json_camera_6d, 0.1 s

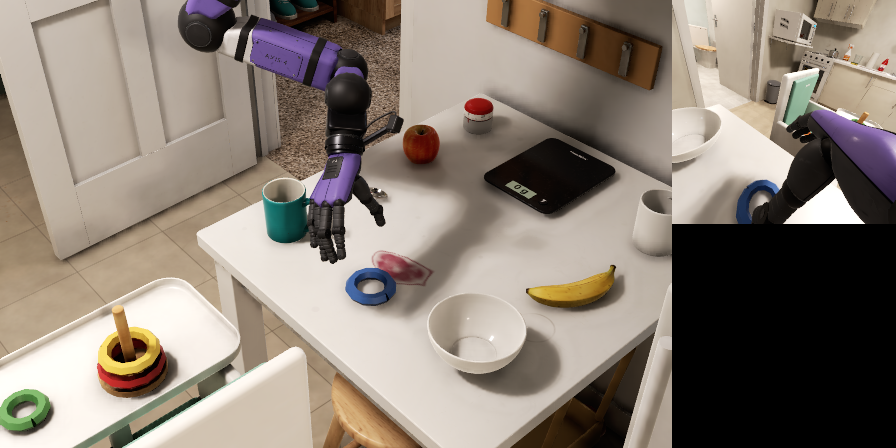R 38 22 1385, 34 89 30, -56 45 -70, 93, tips 15 -15 120, 22 109 116, 4 110 120, -12 110 117, -28 105 95. Base. Camera 1001, -3 -79 -62
{"arm": {"position": [0.038, 0.022, 1.385], "rotation": [0.756, -0.075, -0.650, -0.557, 0.450, -0.699], "gripper": 0.093, "thumb": [0.015, -0.015, 0.120], "index": [0.022, 0.109, 0.116], "middle": [0.004, 0.110, 0.120], "ring": [-0.012, 0.110, 0.117], "little": [-0.028, 0.105, 0.095]}, "base": [0.000, 0.000, 0.000]}

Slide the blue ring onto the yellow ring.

{"arm": {"position": [0.047, 0.040, 1.418], "rotation": [0.779, -0.090, -0.620, -0.516, 0.470, -0.717], "gripper": 0.093, "thumb": [0.016, -0.015, 0.120], "index": [0.022, 0.109, 0.116], "middle": [0.004, 0.110, 0.121], "ring": [-0.012, 0.109, 0.117], "little": [-0.028, 0.105, 0.096]}, "base": [0.000, 0.000, 0.000]}
